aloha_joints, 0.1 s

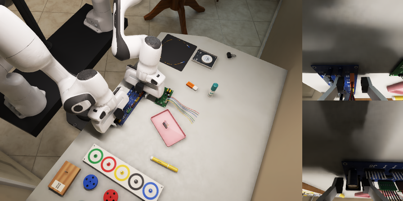R joints 8 10 -4 145 -51 5 58, 557 -273 19, 37 -5 -93, 7 100 -3, 34. L joints 15 38 27 101 -2 34 -58, 588 -98 22, -2 -31 -95, 100 -7 0, 31. Camera 827 -552 859, -19 45 -87, 90 44 4
[0.258, 0.671, 0.470, 1.758, -0.033, 0.601, -1.008, 0.38, 0.135, 0.179, -0.068, 2.532, -0.896, 0.082, 1.018, 0.42]

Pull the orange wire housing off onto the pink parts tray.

[0.258, 0.671, 0.470, 1.758, -0.033, 0.602, -1.007, 0.00, 0.137, 0.182, -0.070, 2.530, -0.900, 0.083, 1.022, 0.02]
